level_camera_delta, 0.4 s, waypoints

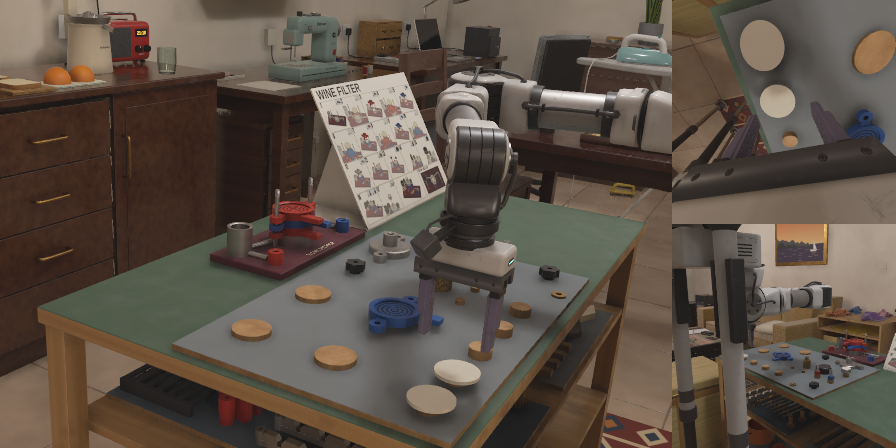R 174 421 902, 0 100 1, -87 -1 50, 72. Base. Camera 497, 2 31 95, 100 -6 0

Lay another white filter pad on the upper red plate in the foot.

R505517491500501499500 B500500500
